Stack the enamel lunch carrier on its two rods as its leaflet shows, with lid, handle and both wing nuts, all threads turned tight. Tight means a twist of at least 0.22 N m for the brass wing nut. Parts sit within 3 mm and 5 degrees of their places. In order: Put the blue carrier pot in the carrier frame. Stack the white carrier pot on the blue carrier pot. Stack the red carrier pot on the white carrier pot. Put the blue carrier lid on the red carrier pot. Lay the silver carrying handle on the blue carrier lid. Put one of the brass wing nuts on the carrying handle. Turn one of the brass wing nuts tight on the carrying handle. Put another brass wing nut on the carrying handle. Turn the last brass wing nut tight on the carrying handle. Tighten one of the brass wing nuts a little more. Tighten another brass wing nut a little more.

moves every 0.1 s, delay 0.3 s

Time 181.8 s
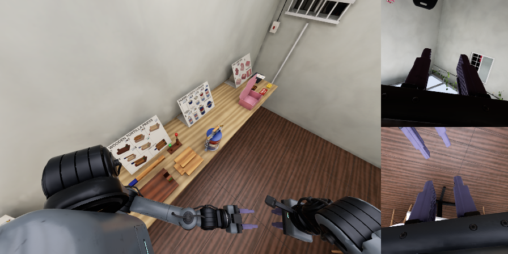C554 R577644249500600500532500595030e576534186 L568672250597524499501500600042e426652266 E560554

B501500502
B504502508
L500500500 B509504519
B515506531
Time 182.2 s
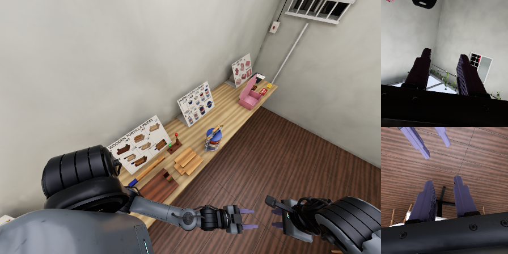C554 R577644249500600500532500595030e576534186 L568672250597525500500501600042e426652266 E560554

B520508541
B524511550
B527513558
B531515566
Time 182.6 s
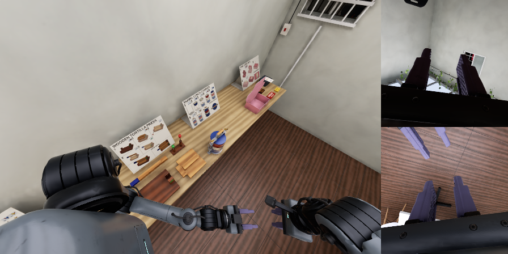C554 R577644249500600500532500595030e575534184 L568672249597525500500500600042e426652266 E560554

B533516571
B535516574
B535517576
B535517577
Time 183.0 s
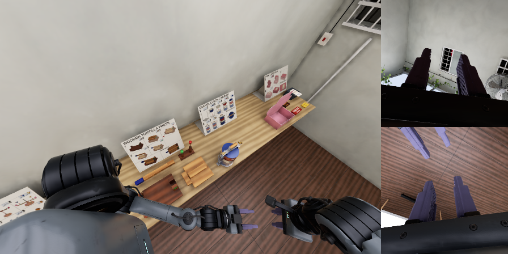C554 R577644249500600500532500595030e576534186 L568672250597525500500500600042e426652266 E560554

B535517575
B534516572
B531515567
B528514561
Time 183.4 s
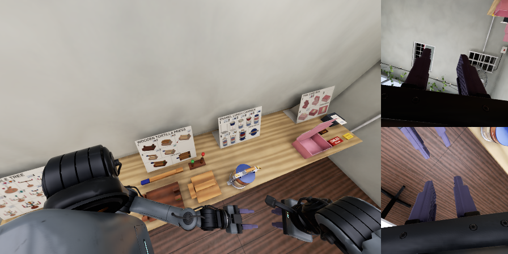C554 R577644250500600500532500595030e574534181 L568672250597525500500500600042e427652266 E560554

B525512553
B521509544
B516507534
B511505524
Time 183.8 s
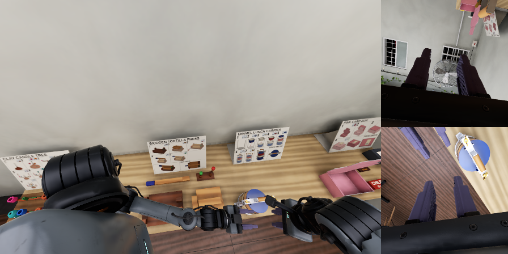C554 R577644250500600500532500595030e574534183 L568672250597525500500500600042e426652266 E560554

B506502513
hold
hold
hold
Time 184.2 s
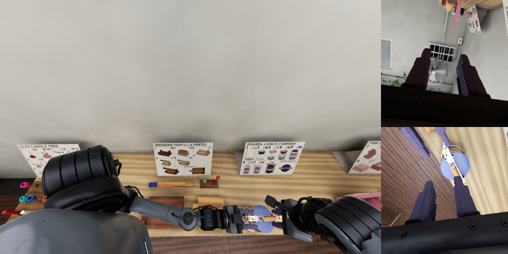C554 R577644250500600500532500595030e576534186 L568672250597525500500500600042e426652266 E560554

hold
hold
R500501500 L500501500
R500505500e500505500 L500505500e500505500
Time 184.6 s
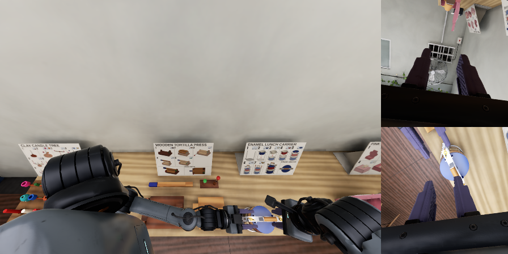C554 R577644249500600500532500595030e576534186 L568672250597525500500500600042e426652266 E560554

R500512500e500512500 L500511500e500512500
R500517500e500518500 L500517500e500518500
R500521500e500521500 L500521500e500520500
R500525500e501523501 L500525500e500521500
R500525500e501523501 L500525500e500521500
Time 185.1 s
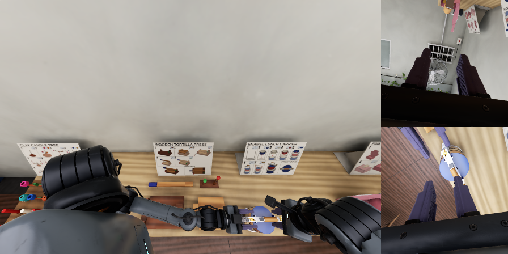C554 R577645249500600500532500595030e576535186 L568672250597525500500500600042e426653266 E560554

R500522500e500521500 L500522500e500521500
R500520500e500520500 L500520500e500521500
R500520500e500520500 L500520500e500521500
R500521500e500521500 L500521500e500521500
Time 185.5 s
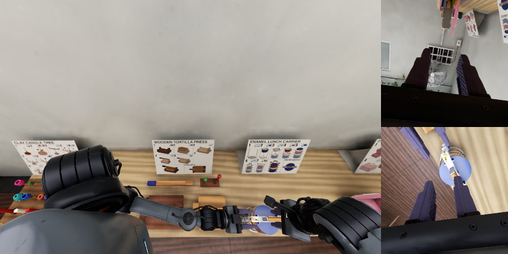C554 R577646250500600500532500595030e576535187 L568673250597524500500500600042e426652266 E560554

R500521500e500521500 L500521500e500521500
R500520499e500521500 L500520500e500521500
R500521500e500521500 L500521500e500521500
R500521500e500521500 L500521500e500521500
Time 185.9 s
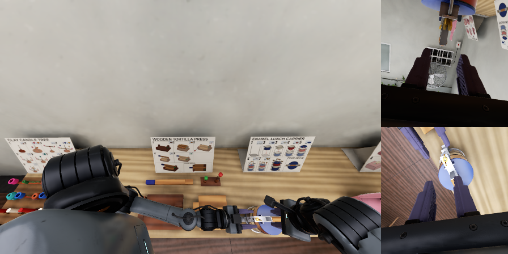C554 R577646250500600500532500595030e576536187 L568673250597525500500500600042e426653266 E560554

R500521500e500521500 L500521500e500521500
R500520500e500521500 L500521500e500521500
R500520500e500521500 L500520500e500521500
R500521500e500521500 L500520500e500521500
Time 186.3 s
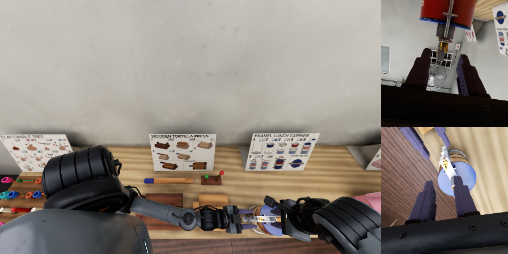C554 R577646250500600500532500595030e576535187 L568673250597525500500500600042e426652266 E560554

R500519500e500519499 L500519500e500521500
R500514500e499516498 L500514500e499520500
R500507500e499509499 L500508500e499512500
hold
